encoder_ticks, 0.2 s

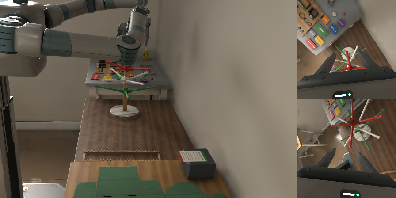R joints 83 -3 -69 83 101 -88 34, 489 230 437, -32 39 -86, 70 -51 -49, 90. L joints 109 63 -101 82 97 -96 79, 620 536 444, 1 1 -100, 87 -50 0, 90. Torso joints 800. Base. Camera 439 -1296 803, 14 92 -38, 99 -12 8
2993,2013,1260,2992,3198,1047,2439,90,3286,2761,899,2976,3149,951,2942,90,800,0,0,2048

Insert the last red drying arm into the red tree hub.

done
